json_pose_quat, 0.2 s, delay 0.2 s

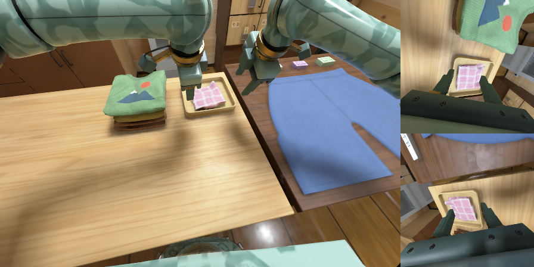R 577 -168 137, 36 12 -92, -92 -11 -38, 60. L 568 -1 138, 37 3 -93, 92 12 37, 60. Base. Head -5 55. Camera 208 -6 409, 57 -5 -82, -9 -100 0
{"right": {"position": [0.577, -0.168, 0.137], "rotation": [0.169, -0.740, 0.644, -0.098], "gripper": 0.060}, "left": {"position": [0.568, -0.001, 0.138], "rotation": [0.131, 0.650, 0.736, 0.137], "gripper": 0.060}, "base": [0.000, 0.000, 0.000], "head": [-0.087, 0.960]}

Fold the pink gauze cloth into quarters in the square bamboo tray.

{"right": {"position": [0.572, -0.179, 0.158], "rotation": [0.137, -0.737, 0.653, -0.109]}, "left": {"position": [0.564, 0.009, 0.159], "rotation": [0.119, 0.652, 0.738, 0.128]}}
